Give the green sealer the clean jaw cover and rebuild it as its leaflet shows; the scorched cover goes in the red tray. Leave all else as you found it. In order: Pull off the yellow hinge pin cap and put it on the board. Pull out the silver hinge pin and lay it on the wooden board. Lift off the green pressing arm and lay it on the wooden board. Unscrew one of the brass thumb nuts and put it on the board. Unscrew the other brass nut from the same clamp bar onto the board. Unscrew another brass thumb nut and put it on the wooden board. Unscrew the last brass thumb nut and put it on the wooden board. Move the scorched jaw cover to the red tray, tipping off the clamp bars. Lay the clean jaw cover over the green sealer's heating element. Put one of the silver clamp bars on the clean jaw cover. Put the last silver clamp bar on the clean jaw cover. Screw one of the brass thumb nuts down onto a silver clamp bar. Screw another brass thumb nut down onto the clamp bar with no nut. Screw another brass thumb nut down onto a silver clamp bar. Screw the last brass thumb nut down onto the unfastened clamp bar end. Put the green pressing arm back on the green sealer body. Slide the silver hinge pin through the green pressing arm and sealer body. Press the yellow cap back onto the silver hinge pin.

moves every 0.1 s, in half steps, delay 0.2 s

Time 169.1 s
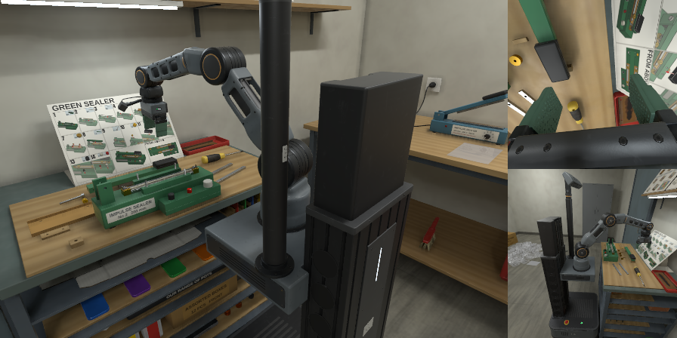C522 R409575526494600507436491576089e480513473

R446512387498500499504
R446512387497500497500
R446514389495500497500
R446512389496500499500
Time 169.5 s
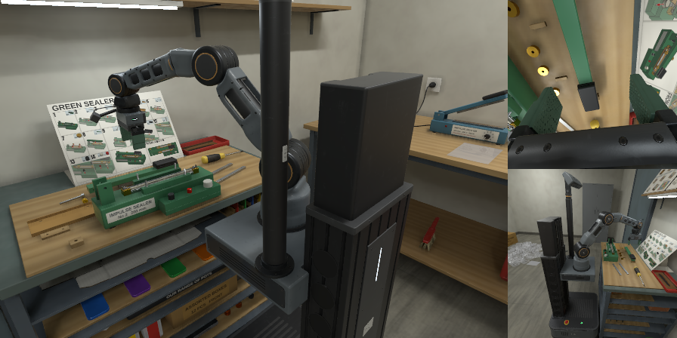C522 R397578500496600506436493577089e475512463

R447512386496500499500
R446512387495500497500
R446516389
R450528394498498499500
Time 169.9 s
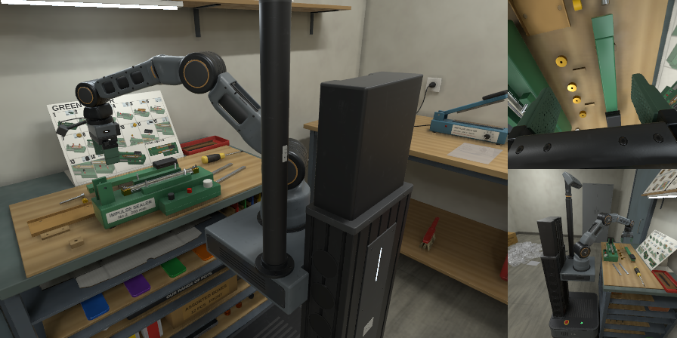C522 R385580475498600503436496577093e468516455

R454542401498498499500
R464564427498500499500
R476580453
R487568479498500501500
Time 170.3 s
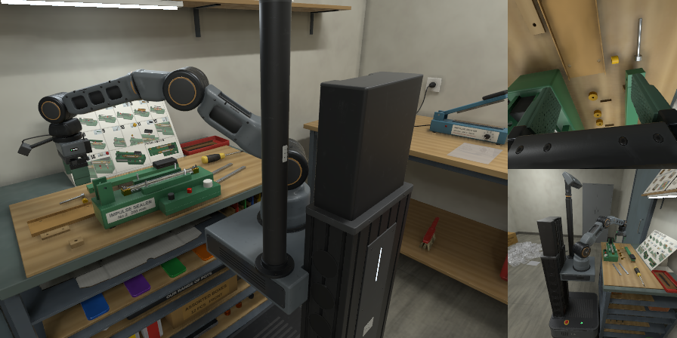C522 R375585454500600501436499577093e458525446

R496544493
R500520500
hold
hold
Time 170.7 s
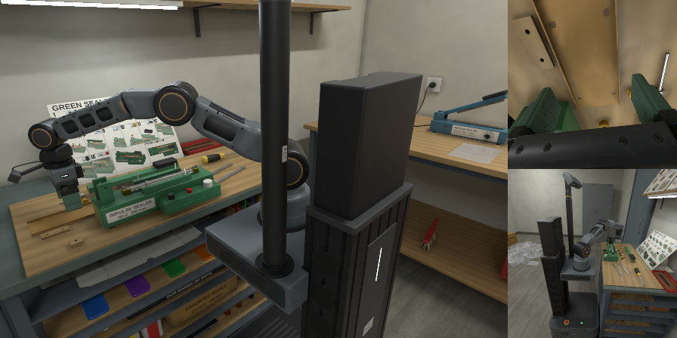C522 R371601445500600501436500577093e453532444

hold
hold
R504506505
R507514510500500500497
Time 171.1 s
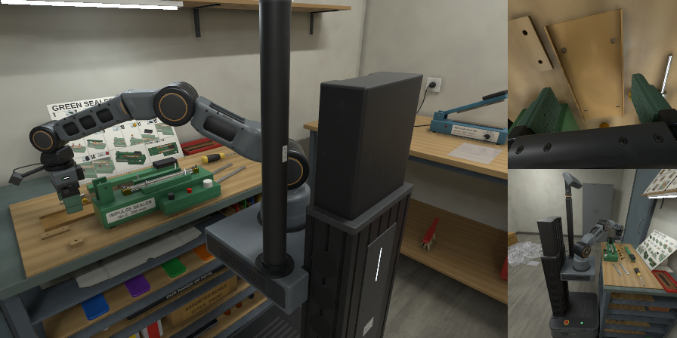C522 R371601445500600500436500577093e453532444

R510526514500498500507
R510534512
R504530507
R501522502
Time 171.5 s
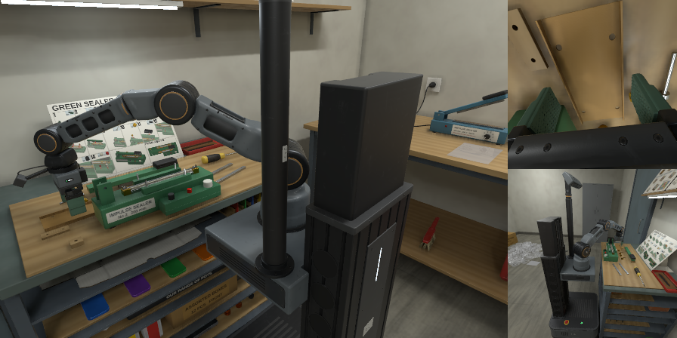C522 R372605447500600500436500576093e454532445

R500512500
hold
hold
R500498500498500501480
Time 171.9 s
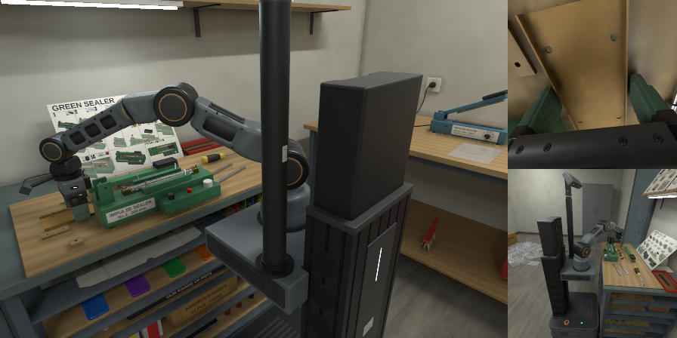C522 R373610447500600500435500576090e453533445

hold
hold
hold
hold
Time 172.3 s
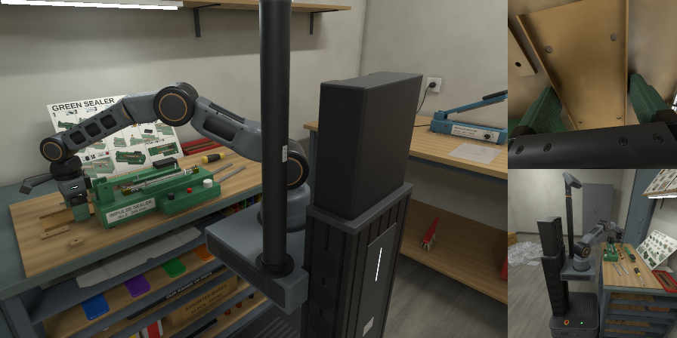C522 R373610447500600499435500576090e453533445

hold
hold
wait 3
R500484500
R502464501
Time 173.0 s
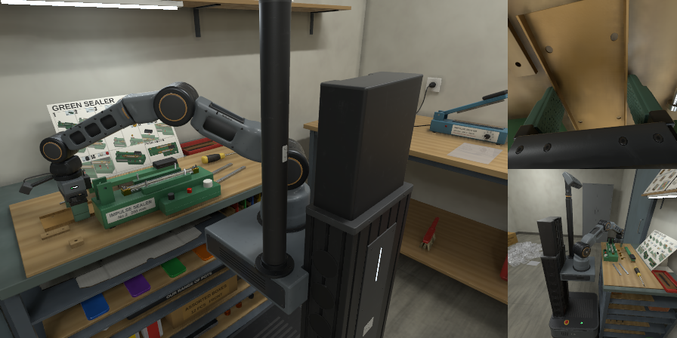C522 R373610447500600499435500576081e453533445

R504438501
R509418502
R518400505
R529390508
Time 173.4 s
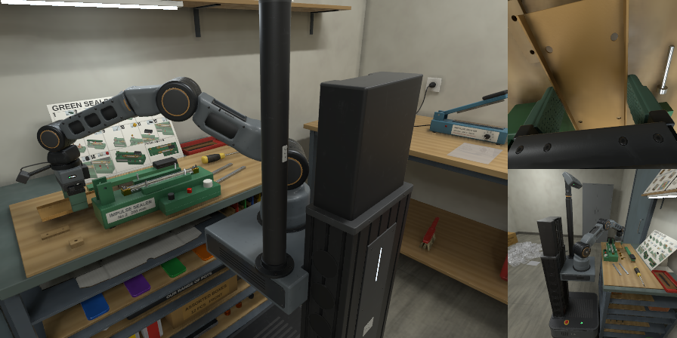C522 R373602448500600499435500576081e455530445

R545392512
R561400515
R577414521
R590430523
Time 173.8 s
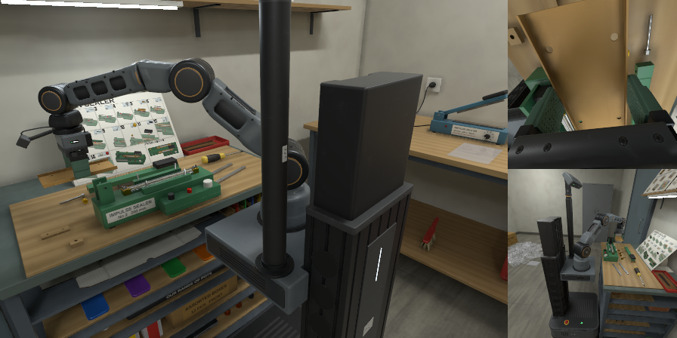C522 R381576450499600500435500576081e464519446

R602448526
R610466528502502499500
R615484528
R613504529499500498500
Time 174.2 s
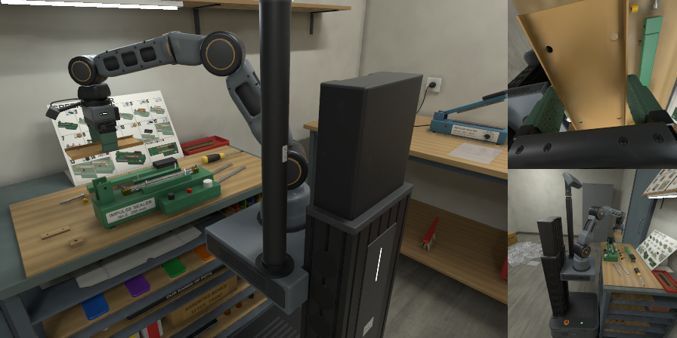C522 R402562455499600500436500576081e483504447

R600536527
R583566521
R556584515
R531586507
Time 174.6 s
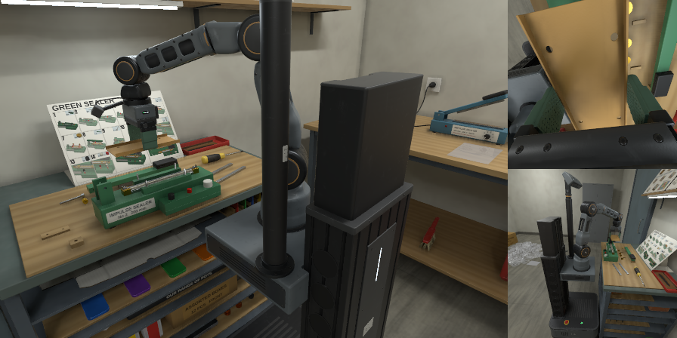C522 R423564460499600499436500577081e505497446

R514566504
R505540503500502500500
R502518499
hold
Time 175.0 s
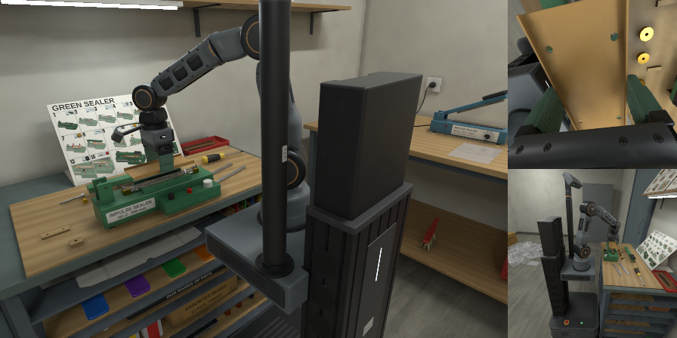C522 R431581462500600499436500577081e507496446

hold
hold
R498500501
R498504501
R501508502
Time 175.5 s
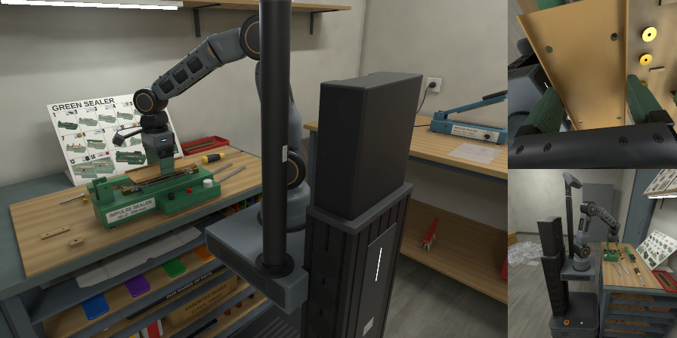C522 R432583462500600499436500577081e506496446

R501510502501500502500
R500510500
R500512500
R500512500
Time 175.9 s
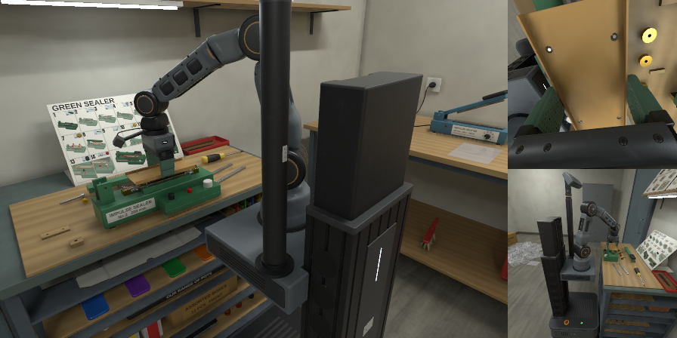C522 R431585462499600500436499577081e506496446

R500510500
R500510500
R500510500
R500508500
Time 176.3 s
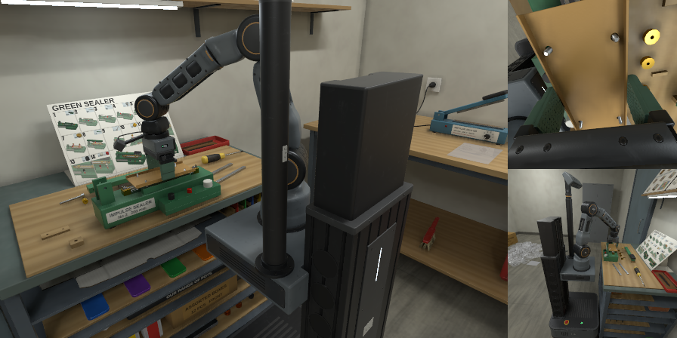C522 R431588462499600500436500577081e504497447

R500506500
R500504500
R500504500
hold
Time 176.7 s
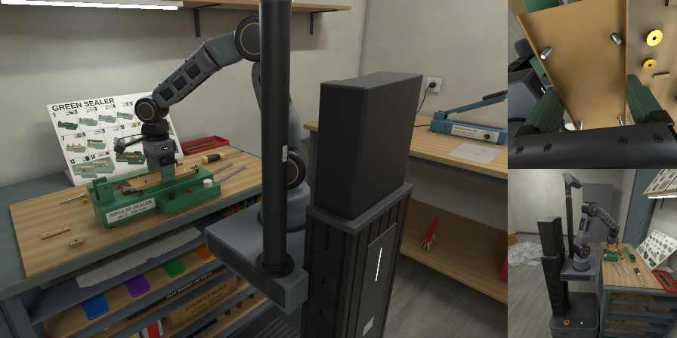C522 R431589462499600500436500577081e503497447

hold
R500500500500500500500
hold
hold
hold
R500500500500500500514
R500500500500500500509
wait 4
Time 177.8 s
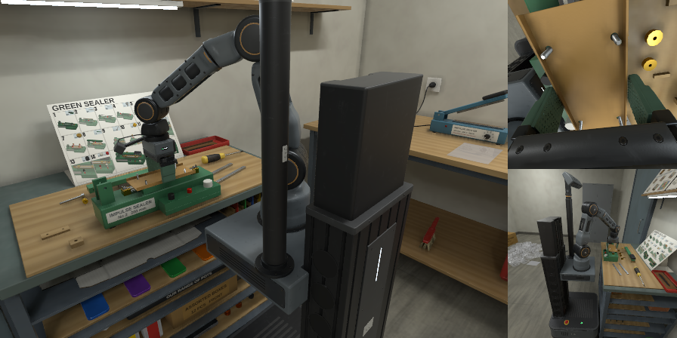C522 R431589462500600500436500577090e503497447

R500496500
R500486500
R503470503501498502497
R510450512501494502507
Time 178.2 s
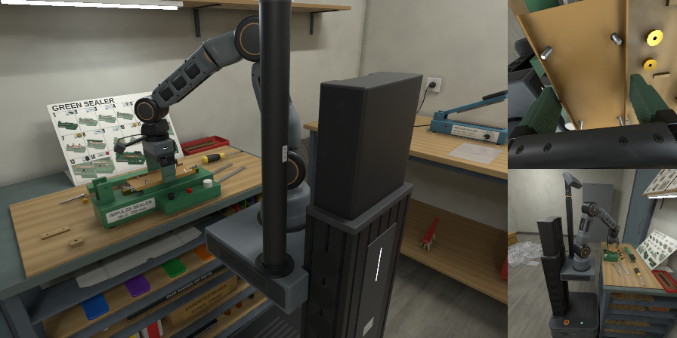C522 R431589462500600500436500577090e503497447

R519446528500492500493
R528468546499492498500
R540494563499492498482
R550514577500492500500
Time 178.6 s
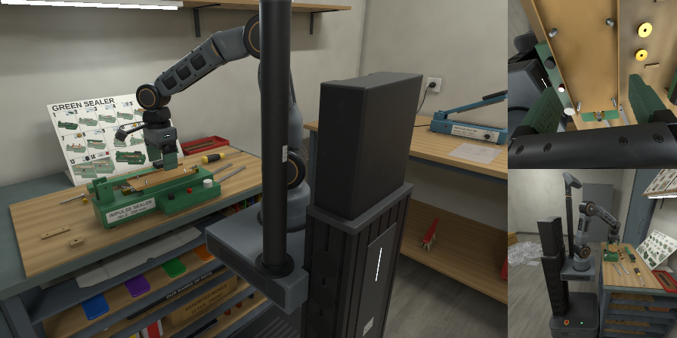C522 R434579465499600500434499575087e509496446

R557522585502490499470
R558526591502490499500
R561528594502490499476
R562530596502490499500
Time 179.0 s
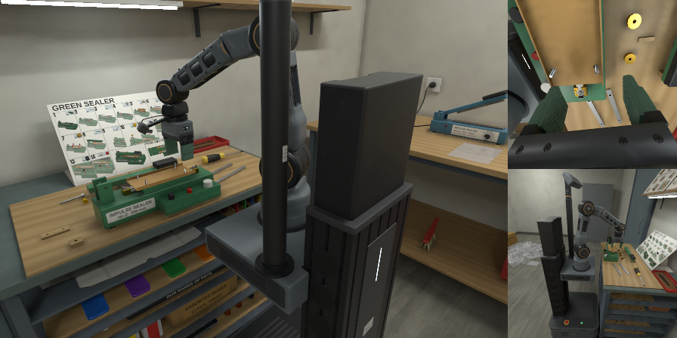C522 R444581482499600499429500570069e513495447

R561530592502490499484
R558532589502490499500
R551540579502490499494
R539558559501492498500
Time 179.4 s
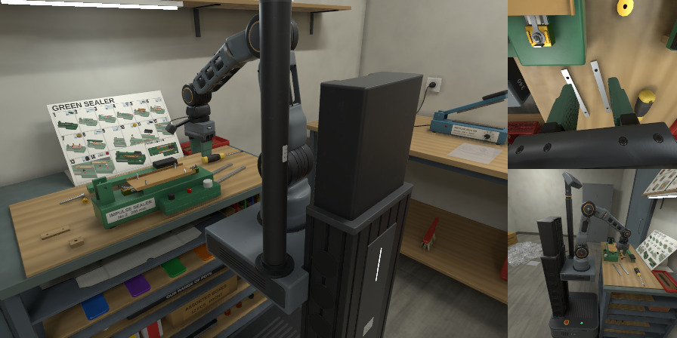C522 R457587502499600499423500564036e511496452

R524564539502492499500
R512550519502494499500
R504530505
R500514500
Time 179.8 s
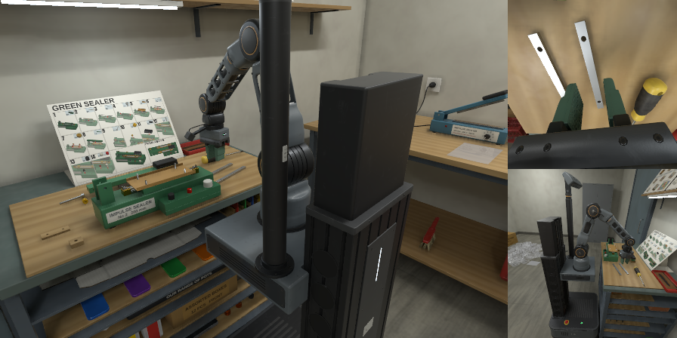C522 R466598516499600499419500559030e507498461

hold
hold
R500514500502498499495
R501528498502498499494
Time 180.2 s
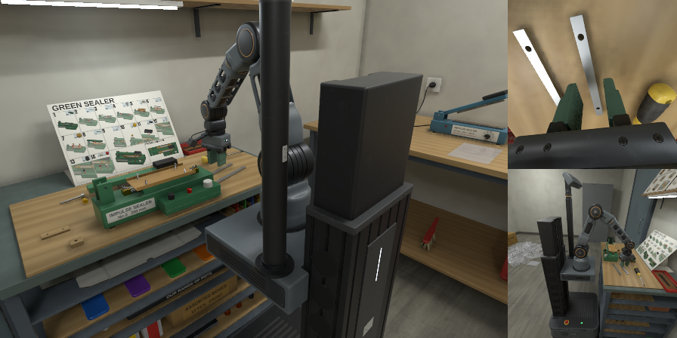C522 R466602516500600500418500558030e505499463

R499532498
R500528500500500500504
R500516500
R500504500
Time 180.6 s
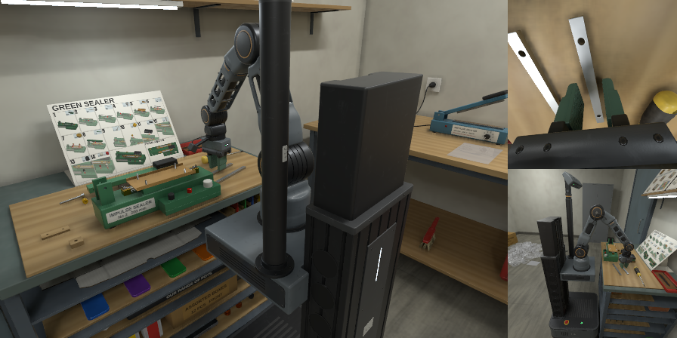C522 R467607516500600501418500557024e504500466

hold
R500500500500500500483
hold
hold
hold
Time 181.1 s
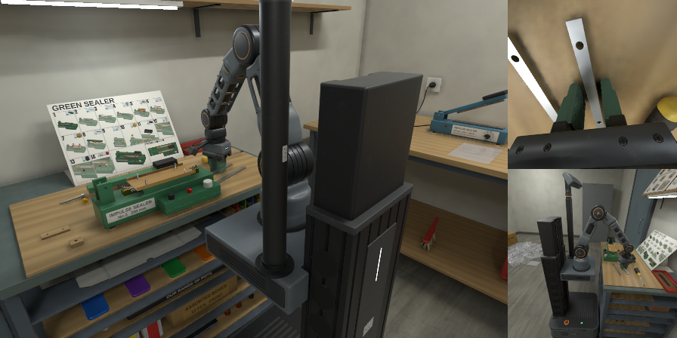C522 R467609516500600501418500557024e503501467

hold
hold
hold
hold
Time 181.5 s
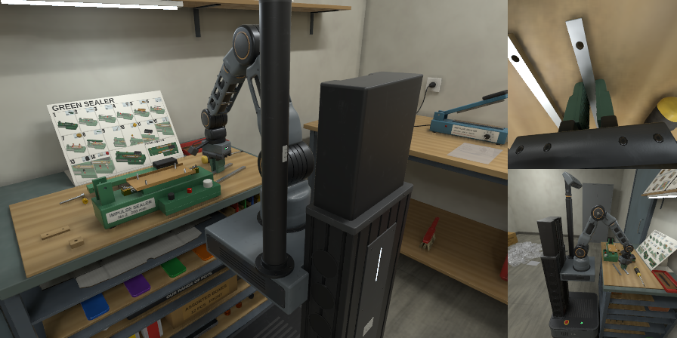C522 R467609516500600501418500557012e503501467

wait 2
R500486500
R500468500
R499444496500504500500
R496424493500506500500
R487408485500508500500
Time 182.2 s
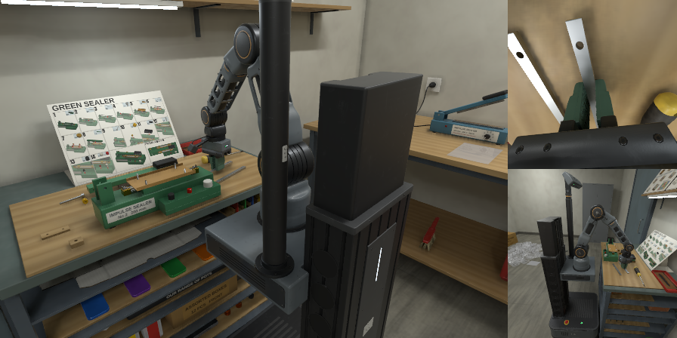C522 R467606516500600501418500557012e504500465

R478400475498510501500
R465406460498512501500
R452422445498512501500
R440446430500512500500
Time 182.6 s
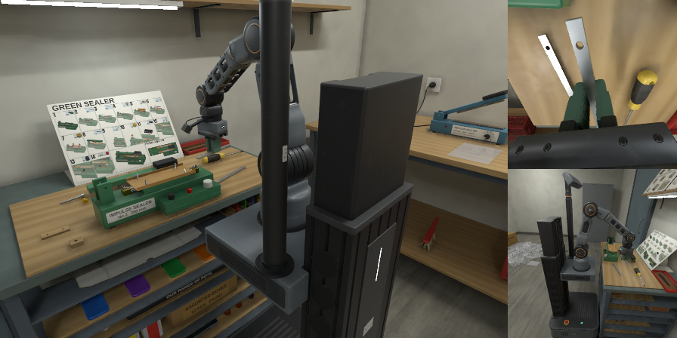C522 R464587513500600501422499562012e511496454

R432470420500512500500
R429494415498512499500
R427510415498510501500
R427524415498508501500
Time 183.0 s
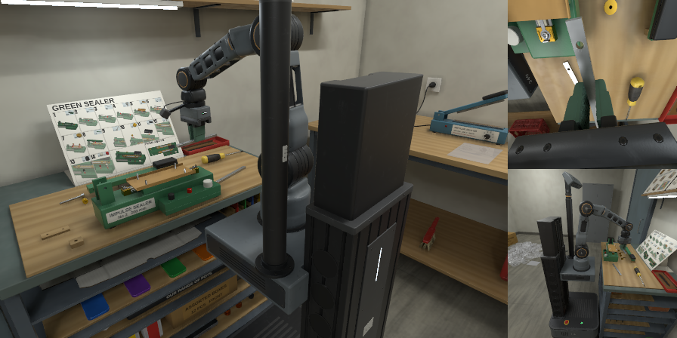C522 R451574498500600502428499569012e514495448

R429530417498508501500
R436532425498508501500
R445528435498506501500
R461520453
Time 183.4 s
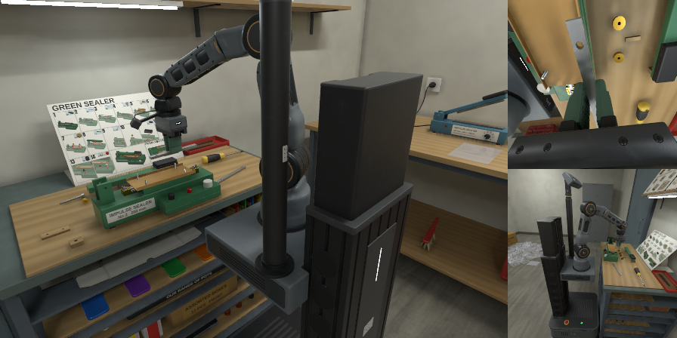C522 R436578480501600501433500574012e508496448

R475514472501502502500
R488508487
hold
hold
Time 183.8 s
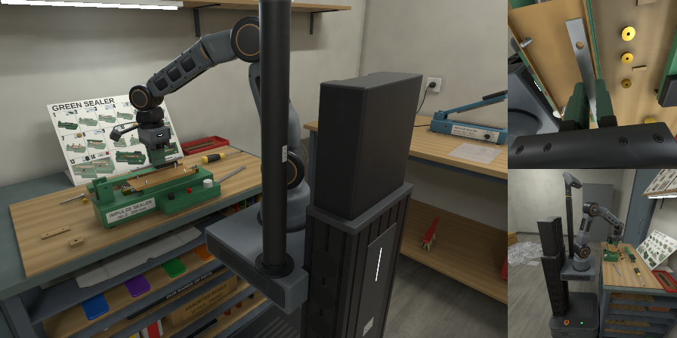C522 R427582469500600501435499576012e501497448

hold
R500502500
R501506502499502498500
R502508501
R501510502
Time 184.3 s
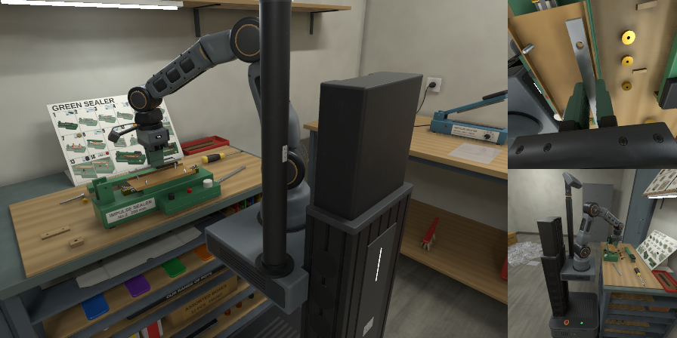C522 R426583469500600501436499576012e501497448

R500510500
R500510500
R500510500
R500510500
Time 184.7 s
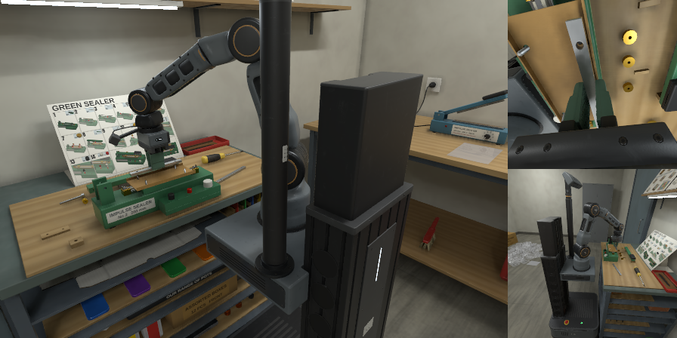C522 R427585469501600501436500577012e500498449

R500508500
R500506500
hold
hold
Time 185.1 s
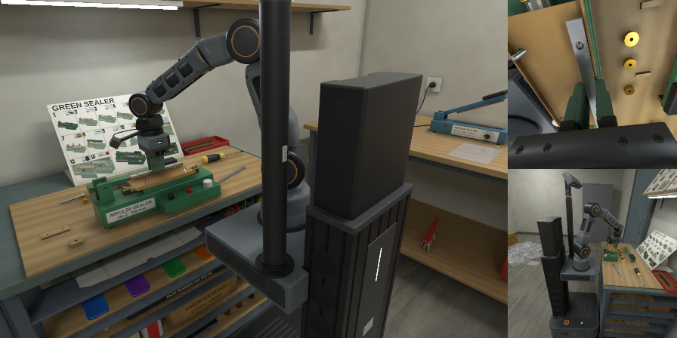C522 R427587469501600501436500577012e499498449

hold
R500500500500500500515
R500500500500500500509
hold
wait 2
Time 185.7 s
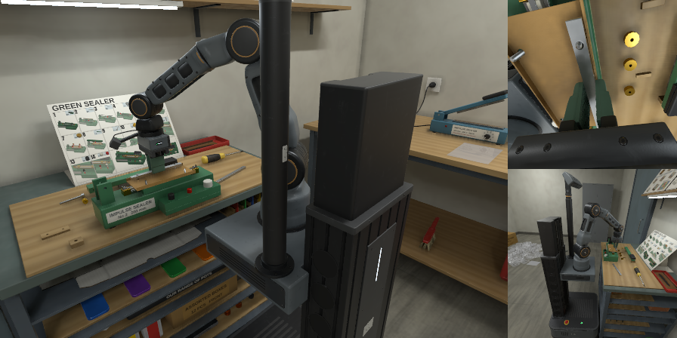C522 R426587469501600501436500577013e499498449

hold
R502494501
R502482501
R511476507500498500500
